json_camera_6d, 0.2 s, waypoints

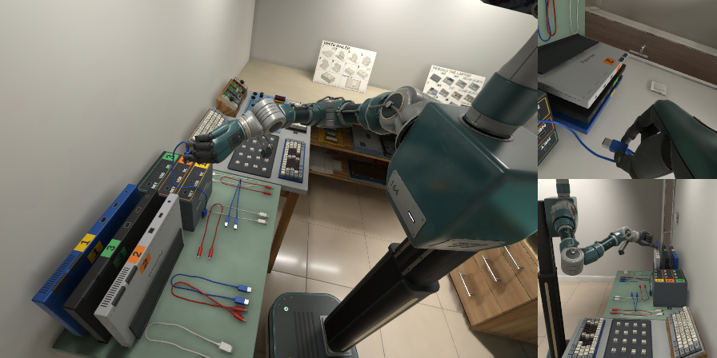R -198 -66 629, -97 9 22, -10 67 -74, 3, tips 17 34 124, 15 60 126, 7 45 62, -10 43 56, -22 42 51. Base. Camera 716, 16 -72 -68
{"arm": {"position": [-0.198, -0.066, 0.629], "rotation": [0.213, 0.740, 0.638, -0.102, 0.667, -0.738], "gripper": 0.003, "thumb": [0.017, 0.034, 0.124], "index": [0.015, 0.060, 0.126], "middle": [0.007, 0.045, 0.062], "ring": [-0.010, 0.043, 0.056], "little": [-0.022, 0.042, 0.051]}, "base": [0.000, 0.000, 0.000]}

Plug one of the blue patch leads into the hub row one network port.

{"arm": {"position": [-0.201, -0.059, 0.635], "rotation": [0.215, 0.739, 0.638, -0.100, 0.667, -0.738], "gripper": 0.000, "thumb": [0.017, 0.042, 0.122], "index": [0.017, 0.051, 0.124], "middle": [0.007, 0.045, 0.062], "ring": [-0.010, 0.043, 0.056], "little": [-0.021, 0.041, 0.051]}, "base": [-0.001, -0.001, -0.001]}
